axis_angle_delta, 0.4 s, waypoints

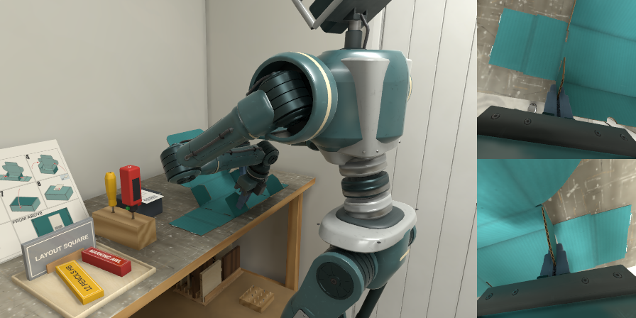R 539 -191 49, -8 -5 -100, 8 -100 4, 2. L 366 17 56, 43 7 -90, 13 -99 -1, 2. Base. Camera -367 804 507, 66 -70 -27, -73 -69 0

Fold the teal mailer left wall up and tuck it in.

right position: -0.4 0.2 -0.3; rotation: -0.07 -0.92 -0.38 5.3; gripper: 0.0
left position: 1.9 0.3 0.4; rotation: -0.13 0.99 0.06 17.9; gripper: 0.1
base: 0.0 0.0 0.0
